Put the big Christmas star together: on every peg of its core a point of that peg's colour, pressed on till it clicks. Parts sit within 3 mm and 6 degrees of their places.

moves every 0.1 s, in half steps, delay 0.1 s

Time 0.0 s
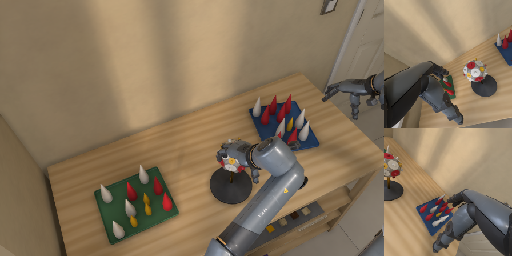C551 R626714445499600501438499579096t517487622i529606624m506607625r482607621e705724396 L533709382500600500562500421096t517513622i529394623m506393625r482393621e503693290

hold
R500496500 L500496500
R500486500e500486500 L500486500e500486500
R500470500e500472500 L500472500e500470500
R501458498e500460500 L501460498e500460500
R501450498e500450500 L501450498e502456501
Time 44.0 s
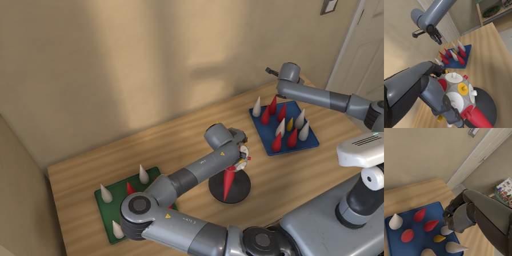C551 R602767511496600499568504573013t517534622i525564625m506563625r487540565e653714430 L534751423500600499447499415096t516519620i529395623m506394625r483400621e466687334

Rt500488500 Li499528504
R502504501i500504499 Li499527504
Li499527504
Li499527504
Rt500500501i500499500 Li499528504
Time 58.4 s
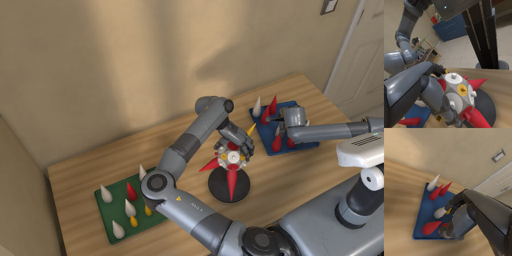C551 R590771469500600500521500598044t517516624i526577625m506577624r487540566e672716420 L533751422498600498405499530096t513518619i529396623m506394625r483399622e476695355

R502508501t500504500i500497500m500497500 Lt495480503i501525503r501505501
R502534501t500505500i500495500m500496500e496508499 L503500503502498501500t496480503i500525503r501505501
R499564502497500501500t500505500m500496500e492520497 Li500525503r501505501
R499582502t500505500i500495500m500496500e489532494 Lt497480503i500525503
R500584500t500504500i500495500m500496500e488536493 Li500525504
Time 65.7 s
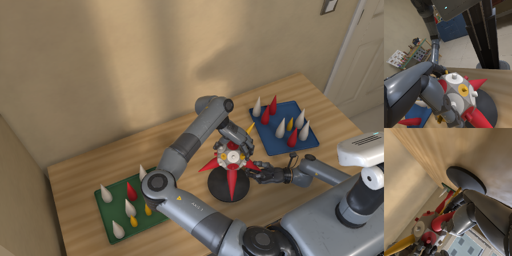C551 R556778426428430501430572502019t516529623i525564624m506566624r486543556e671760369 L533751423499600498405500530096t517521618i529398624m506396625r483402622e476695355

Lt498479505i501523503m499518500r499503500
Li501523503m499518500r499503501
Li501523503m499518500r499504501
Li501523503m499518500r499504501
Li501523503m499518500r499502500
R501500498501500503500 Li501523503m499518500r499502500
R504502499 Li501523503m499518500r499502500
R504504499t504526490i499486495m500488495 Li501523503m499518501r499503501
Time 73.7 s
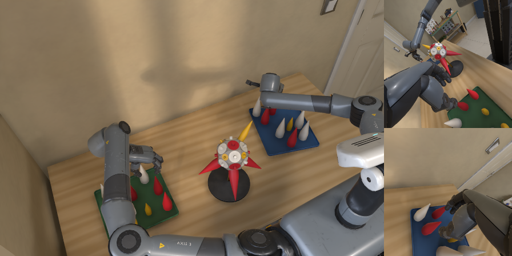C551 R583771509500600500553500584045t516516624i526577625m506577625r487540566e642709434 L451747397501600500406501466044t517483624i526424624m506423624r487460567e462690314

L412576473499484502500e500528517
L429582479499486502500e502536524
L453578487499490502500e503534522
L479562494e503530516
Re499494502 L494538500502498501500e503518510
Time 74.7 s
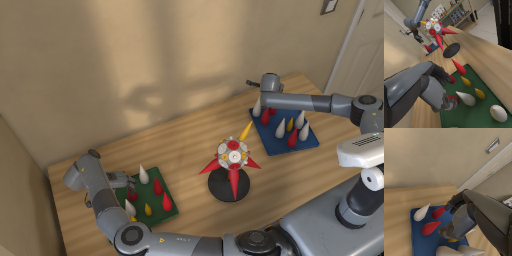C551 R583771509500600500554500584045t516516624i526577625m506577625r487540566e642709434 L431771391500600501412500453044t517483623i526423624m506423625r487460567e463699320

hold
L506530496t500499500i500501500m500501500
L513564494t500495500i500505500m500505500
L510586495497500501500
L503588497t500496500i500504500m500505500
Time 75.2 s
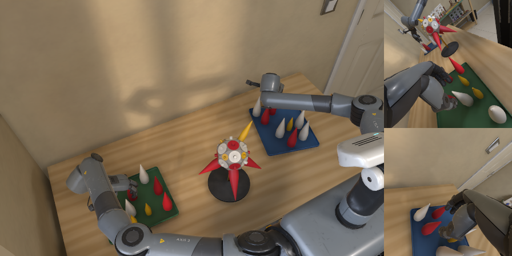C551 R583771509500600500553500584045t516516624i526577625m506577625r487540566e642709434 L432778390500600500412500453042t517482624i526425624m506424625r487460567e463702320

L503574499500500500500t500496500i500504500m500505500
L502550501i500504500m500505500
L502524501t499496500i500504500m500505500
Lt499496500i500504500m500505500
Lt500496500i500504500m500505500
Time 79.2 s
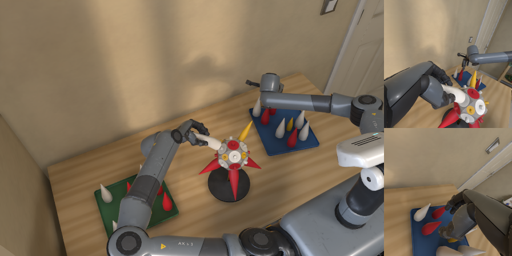C551 R583771509500600500553500584045t516516624i526577625m506577625r487540566e642709434 L506730424571570505499508400019t517472623i525437624m506436625r486457557e463682311

L501502498501500503500
L505502493502498507500
L508502490503496510500
L509504493
L507506498
L508508501
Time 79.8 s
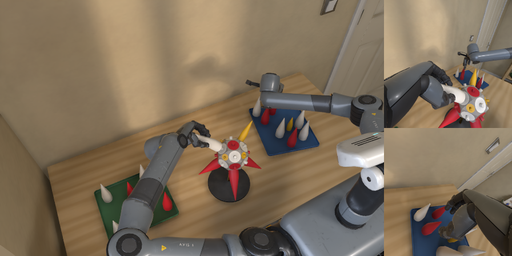C551 R583771509500600500553500584045t516516624i526577625m506577625r487540566e642709434 L508731422568573508501510400019t517472623i525437624m506436625r486457557e464680309

L508508501
L508508501
L508508501
L509508499
L508508501
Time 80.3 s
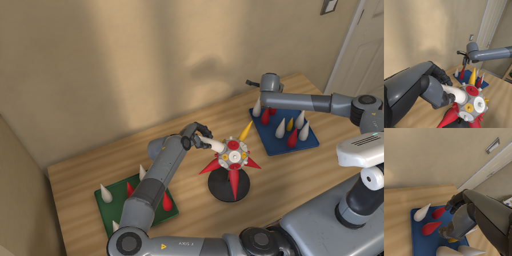C551 R583771509500600500553500584045t516516624i526577625m506577625r487540566e642709434 L510733423568573507500510400019t517472623i525437624m506436625r486457557e463681310

L508508503
L508508501
L509510499
L513514500t503473491i499512497m500517492
R503502503 L516516504
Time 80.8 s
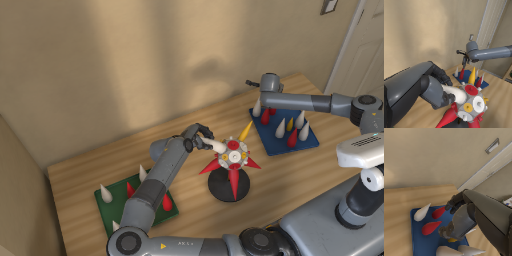C551 R583771509500600500553500585045t516516624i526577625m506577625r487540566e642709434 L511734423568573508501510401019t517472623i525438624m506436624r486457557e463681310

L520518503
R501502503 L501500503500500500500t503472489i499512495m500514494
L497500501
hold
hold
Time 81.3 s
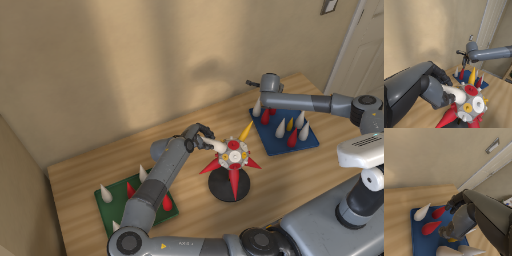C551 R583771509500600500554500584045t516516624i526577625m506577625r487540566e642709434 L512734423568573508501510401019t517473623i525438624m506437624r486457557e463681310

hold
R497500501 L499502502
L498502499498500499500
L494498500
L494496500
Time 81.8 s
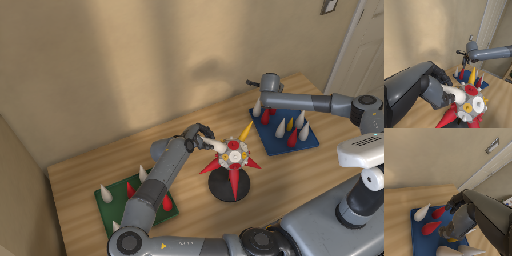C551 R583771509500600500554500584045t516516624i526577625m506577625r487540566e642709434 L511734423568573508501510401019t517472623i525438624m506436625r486457557e463681310

hold
hold
L496498501t502483495i499507498m500509496
R498500499 L494498500t500497500i500501500m500502500
L482484498t500501500i500499500m500499500
L463466497t500501500i500499500m500498500
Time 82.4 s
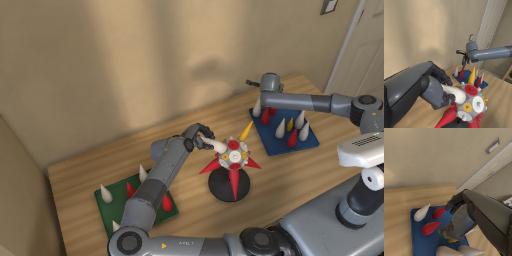C551 R583771510500600500554500584045t516516624i526577625m506577625r487540566e642709434 L510733423568573508501510400021t517473623i525437624m506436625r486457557e463681309

L440444495499498502500t500502500i500498500m500497500
L424432492496494505500t500504500i500495500m500494500r500501502
R503500499 L407454488491482514500t500509500i501489500m500490500r500501505
R504500499 L395488485484468520500t500509500i501489500m500490499r500501505
L397518484480460525500r500501505
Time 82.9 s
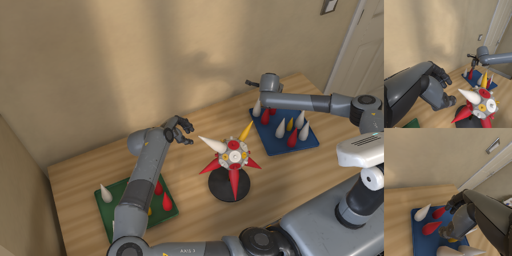C551 R583771509500600500553500585045t516516624i526577625m506577625r487540566e642709434 L487722420560580511514504401038t517480623i526427624m506426625r487458561e465676302

L407538486479458529500m500497500r500501505
L424548487481458529500r500501504
L439554491482458527500r500501503
L451562493482458527500
L458572493482458527500e493514519
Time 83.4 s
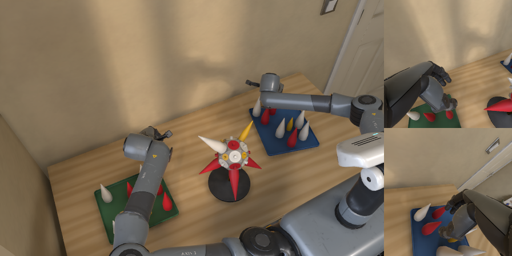C551 R583771509500600500553500585045t516516624i526577625m506577625r487540566e642709434 L467733417535593514548495413044t517484623i526424624m506422625r487460566e466675299

L463586495481456529500e490522535
L469598497478456530500e487532553
L477608498481458529500e488542564
L485610499485464524500
R498500499 L496594501490476516500
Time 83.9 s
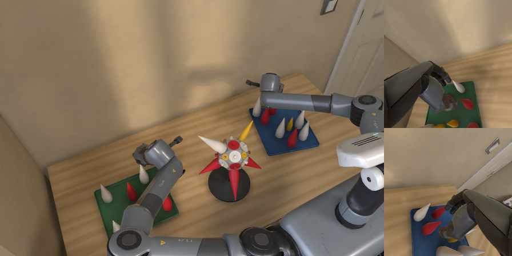C551 R583771510500600500554500584045t516516624i526577625m506577625r487540566e642709434 L457762415504600503581498442044t517484623i526424624m506423625r487460567e463685313

L500570500494486511500
L503540499
hold
L503500499
hold
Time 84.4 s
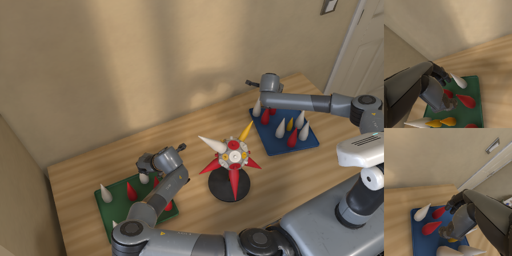C551 R583771509500600500554500584045t516516624i526577625m506577625r487540566e642709434 L456771415499600500585501447044t517484623i526424624m506423625r487460567e462691318

hold
hold
R500530500t500505500i499495500m500495500 L502532501t500495500i500504500m500505500
R500562500 L502566501499500497500
R500584500t500505500i499495500m500495500 L502588501i500504500m500505500
R499584502t500504500i499494500m500495500 L501590503t500496500i500504500m500505500e504540523
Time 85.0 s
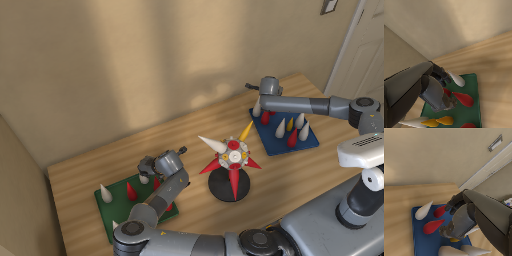C551 R583780509500600500554500584037t516520624i526573625m506573625r487540566e639714433 L457780415500600500585500447037t517480623i526427624m506427625r487460567e463697321

R500570500t500504500i499494500m500495500 L503574499i500504500m500505500e505534521
R500546500t500504500i499494500m500495500 L504548499t500497500i500504500m500505500e504526512
R503522499t500504500i499494500m500495500 L503524499t500496500i500504500m500505500e502516505
R501506498t500504500i499494500m500495500 L501506498t500496500i500504500m500505500e501502504
Rt500505500i499494500m500495500 Lt500496500i500504500m500505500
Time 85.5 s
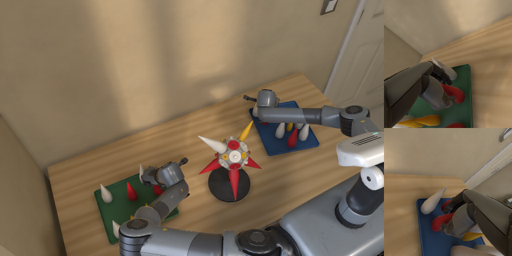C551 R583794510500600500554500584023t516525624i525564625m506566625r487540566e636719431 L457795415501600500585499447026t517475623i525433624m506434625r487460567e464702324

Rt501500500i500499500m500497500 Lt500501500i500504500m500501500
Rt501511497i500494498m500496498r500500499 Li500502500
Rt502522493i499489496m500492496r500500497 Lt501489498i500503499m500506498r500500499
Rt503530489i499485494m500488494 Lt502477494i499507498m500510496r500500497
Rr500500497 Lm500510496
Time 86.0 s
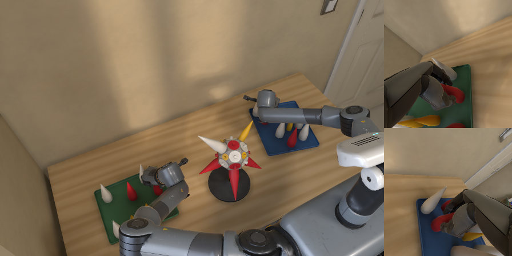C551 R583794510500600500554500584019t516527623i525562625m506564624r487540565e636719431 L457795415501600500585499447022t517474624i525436624m506437625r487460566e464702324

Ri499484494m500486494r500500497 Lt502479494i499509498m500511496r500500497
Li499509497m500512495r500500497
R500496500r500500497 L500496500r500500497
R500474500 L500474500r500500497
R500448500r500501497 L500444500
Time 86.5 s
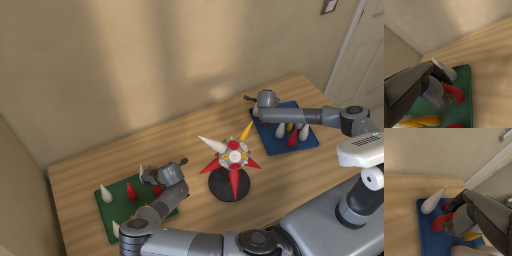C551 R583793510500600500554500584018t516528623i525562625m506564625r487540560e637718432 L457794415501600500585499447020t517473623i525436624m506436625r487460561e463701324

R500418500497502501500e520458509 L501416498498498493500r500499497
R503396499492508504500e517446512 L498400499497496484500
R504386495483518513500t505527490r500501498 L494408500495494473500t502477493i499510497m500513494r500499498
R505394485472528520500 L494424500493492459500t503475491i499512496m500515493r500499499
R509422458464534523500 L497438503492490450500t503472490i499513496m500516493r500499499
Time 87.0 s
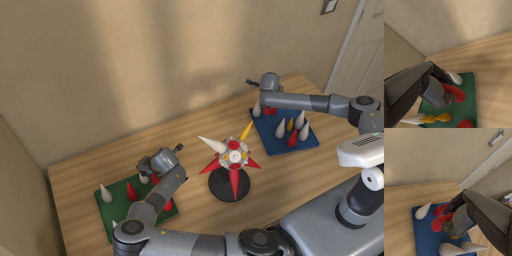C551 R583768508492599492561511578018t516528623i525562625m506564625r487542557e641706434 L457772415516599498586485450020t517472623i525436624m506436625r487459558e463688318

R509454433460536524500 L502446505491488448500r500499499
R511476423459538526500 L517456506491488443500r500499499
R513490424458538527500e544496490 L531466509489488441500
R512496426458538527500 L541478511490486439500
R513498428457538525500 L547488513490486439500
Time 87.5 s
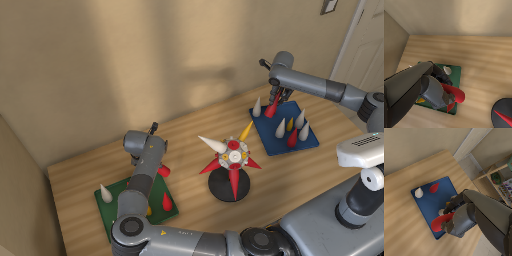C551 R584758489461586466574551543018t516528623i525562625m506564625r487542556e653705432 L463759417564577496571440463019t516472623i525436624m506436625r486457556e463686322

R511502428456538527500 L550498509491486437500
R509504427458538527500 L552504508489486436500e506526532
R507504426458538527500 L555508507488486438500e504534531
R508504426458538527500 L561506507490486439500e504540523
R508506424458538527500 L573508505491486442500e503546514
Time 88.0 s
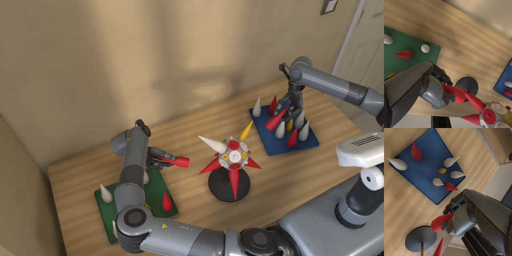C551 R585757469429556458564576493018t516528623i525562625m506564625r487542556e668708425 L479757420596529502528407477019t516472623i525436624m506436625r486457556e464695329

R508506420458538527500 L578506507492488450500e503540503
R505504415458536527500 L571506504494492470500e501524496
R502504411458536527500 L557504501498498489500e500506500
R496506405458538527500 L532500501
R487506400461536526500
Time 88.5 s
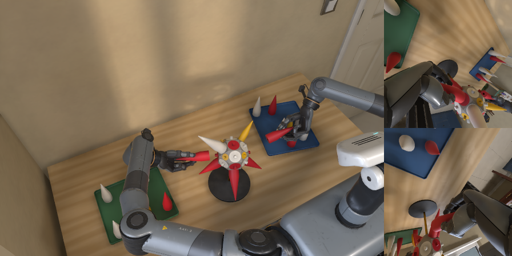C551 R585757447406521473533577446018t516528623i525562625m506564625r487542556e686705411 L497757421600499508500402482020t516472623i525436624m506436625r486457556e465700329

R466504405467532522500
R446504419472524518500
R442502449483514511500 L498502499
R451502478492506505500
R470502495
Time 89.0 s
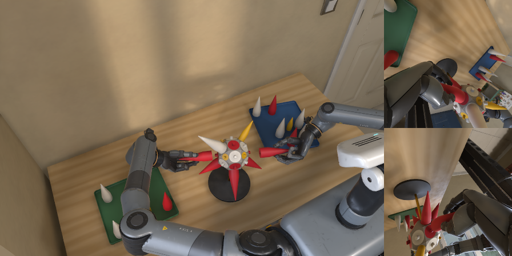C551 R575757429400502491508565425018t516528623i525562625m506564625r487542556e690706406 L497757421600499508501402482020t516472623i525436624m506436625r486457556e464700329

hold
hold
R503500497
hold
hold
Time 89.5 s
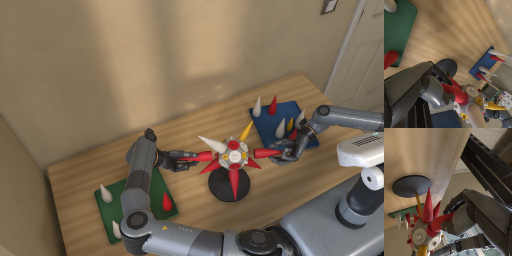C551 R571757428400501492507564424018t516528623i525562625m506564625r487542556e689709407 L497757421600499508501402482020t516472623i525436624m506436625r486457556e464700329

R499500502
hold
hold
Rm500485493r500501500
R497498501
R496494505500498500500 L500498500
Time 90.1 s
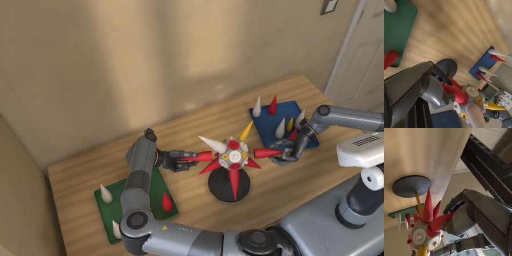C551 R571757428400501492507564424018t516528623i525562625m506564625r486543556e689709407 L497757421600499508501402482020t516472623i525436624m506436625r486457556e464700329

R495494507500496500500 L500498500499500502500
R495494507499494502500 L500498500
R494494506 L502498501499502502500
R490496503 L506498500
R489500500 L511498500
